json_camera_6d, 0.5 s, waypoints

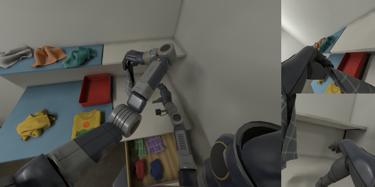R 98 1 710, -46 -10 88, 17 -99 -3, 96, tips 15 -12 123, 21 106 124, 4 106 125, -13 106 122, -28 104 102. L -65 -149 587, -46 43 77, 75 66 8, 0, tips 14 -46 123, 23 -52 126, 3 -52 128, -13 -47 122, -27 -49 110. Base. Head -10 52. Camera 1491, 0 -61 -79
{"right": {"position": [0.098, 0.001, 0.710], "rotation": [-0.872, -0.136, -0.469, 0.169, -0.985, -0.028], "gripper": 0.096, "thumb": [0.015, -0.012, 0.123], "index": [0.021, 0.106, 0.124], "middle": [0.004, 0.106, 0.125], "ring": [-0.013, 0.106, 0.122], "little": [-0.028, 0.104, 0.102]}, "left": {"position": [-0.065, -0.149, 0.587], "rotation": [0.476, -0.613, 0.630, 0.747, 0.661, 0.078], "gripper": 0.000, "thumb": [0.014, -0.046, 0.123], "index": [0.023, -0.052, 0.126], "middle": [0.003, -0.052, 0.128], "ring": [-0.013, -0.047, 0.122], "little": [-0.027, -0.049, 0.110]}, "base": [0.000, 0.000, 0.000], "head": [-0.174, 0.906]}

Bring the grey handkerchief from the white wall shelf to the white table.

{"right": {"position": [0.043, 0.009, 0.704], "rotation": [-0.532, -0.509, -0.677, 0.587, -0.798, 0.138], "gripper": 0.096, "thumb": [0.015, -0.012, 0.123], "index": [0.020, 0.106, 0.124], "middle": [0.004, 0.106, 0.125], "ring": [-0.013, 0.106, 0.122], "little": [-0.028, 0.105, 0.102]}, "left": {"position": [-0.066, -0.148, 0.587], "rotation": [0.476, -0.613, 0.631, 0.747, 0.660, 0.079], "gripper": 0.000, "thumb": [0.021, -0.083, 0.100], "index": [0.018, -0.026, 0.113], "middle": [0.006, -0.035, 0.118], "ring": [-0.013, -0.047, 0.122], "little": [-0.027, -0.049, 0.110]}, "base": [0.000, 0.000, 0.000], "head": [-0.174, 0.906]}
